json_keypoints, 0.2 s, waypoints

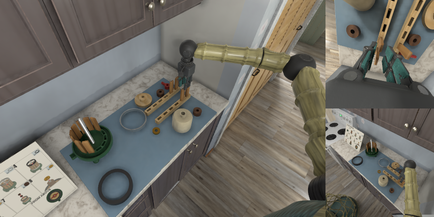R 772 -476 173, -1 -1 -100, 100 -2 -1, 26. Base. Camera 336 187 923, 42 -46 -78, -74 -68 0
{"arm": {"points": [773.6, -474.7, 293.3, 749.4, -475.3, 173.5, 795.4, -476.3, 173.1]}, "base": [0.0, 0.0, 0.000]}

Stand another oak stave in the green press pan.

{"arm": {"points": [773.3, -474.2, 286.2, 749.0, -474.8, 166.4, 795.0, -475.8, 165.9]}, "base": [0.0, 0.0, 0.001]}
